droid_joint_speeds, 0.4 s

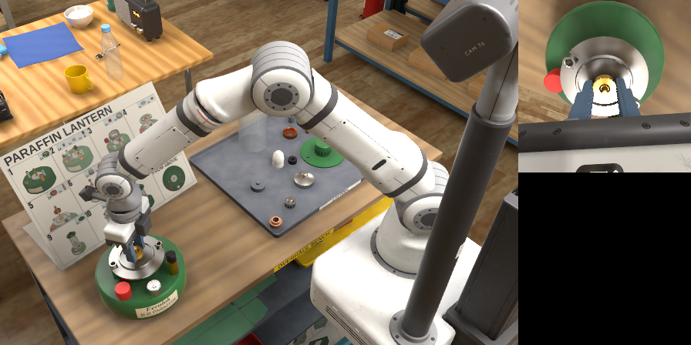R joints -52 41 90 0 49 -163, 426 466 128, -1 0 -100, 56 -83 0, 28. Torso joints 559. Base. Camera -321 721 1074, 56 -45 -69, -63 -78 0

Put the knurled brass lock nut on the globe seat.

[0.00, 0.02, 0.00, 0.00, -0.02, 0.00, 1.00, -0.001, 0.000, 0.000, 0.000]
